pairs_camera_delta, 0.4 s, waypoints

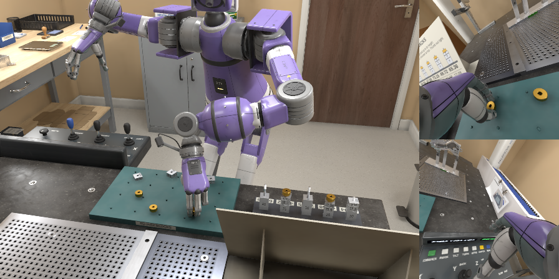R -403 -228 1294, 1 88 48, -73 34 -59, 96, tips 15 -12 123, 21 106 124, 4 106 125, -13 107 122. L -47 185 1031, 2 87 49, -22 -47 85, 16, tips 15 -31 125, 24 -63 126, 6 -62 126, -10 -40 66. Camera 695, -1 -87 -48

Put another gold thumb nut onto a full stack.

R: position x=+0 y=+0 z=+0 | L: position x=+0 y=+0 z=+0 grip=-16 thumb thumb_x=+1 thumb_y=-14 thumb_z=-4 index index_x=-1 index_y=+6 index_z=-2 middle middle_x=+0 middle_y=+5 middle_z=-2 ring ring_x=+0 ring_y=+0 ring_z=-3
